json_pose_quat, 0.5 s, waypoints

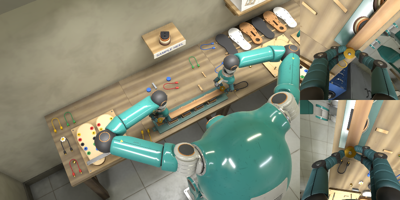R 362 -189 87, 0 0 -100, 95 31 0, 21, tips 0 -20 145, 12 18 146, -12 16 147. L 360 191 88, 1 0 -100, -79 -62 0, 20, tips 0 20 146, 12 -17 146, -12 -18 147. Base. Camera -198 455 1475, 44 -17 -88, -46 -88 -6
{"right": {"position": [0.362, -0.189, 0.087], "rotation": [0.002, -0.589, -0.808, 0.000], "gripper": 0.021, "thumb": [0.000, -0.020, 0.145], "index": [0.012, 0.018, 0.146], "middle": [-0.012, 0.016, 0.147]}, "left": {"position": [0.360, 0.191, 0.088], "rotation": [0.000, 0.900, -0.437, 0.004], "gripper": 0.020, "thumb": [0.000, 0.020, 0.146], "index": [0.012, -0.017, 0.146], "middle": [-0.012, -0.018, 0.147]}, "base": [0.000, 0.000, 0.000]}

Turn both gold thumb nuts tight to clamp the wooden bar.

{"right": {"position": [0.361, -0.186, 0.086], "rotation": [0.001, -0.941, -0.339, 0.000], "gripper": 0.005, "thumb": [0.000, -0.008, 0.141], "index": [0.012, 0.011, 0.144], "middle": [-0.012, 0.009, 0.144]}, "left": {"position": [0.359, 0.193, 0.087], "rotation": [0.000, 0.496, -0.868, 0.004], "gripper": 0.005, "thumb": [0.000, 0.005, 0.140], "index": [0.012, -0.008, 0.143], "middle": [-0.012, -0.006, 0.143]}}
